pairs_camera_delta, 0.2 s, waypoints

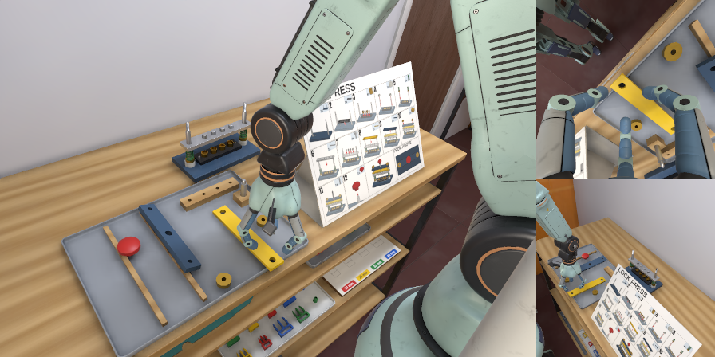R 6 115 701, -6 79 61, -80 -41 45, 56, tips 0 -36 147, 31 18 146, -31 18 146. Base. Camera 612, 9 -76 -64

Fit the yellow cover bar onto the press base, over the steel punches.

position x=-5 y=-18 z=-2 rotation rx=+1.0 ry=-15.5 rz=-12.0 grip=+6 thumb thumb_x=+0 thumb_y=-3 thumb_z=+0 index index_x=+3 index_y=+1 index_z=+0 middle middle_x=-3 middle_y=+2 middle_z=+0 | base forward=+0 left=+0 turn_left=+0.0
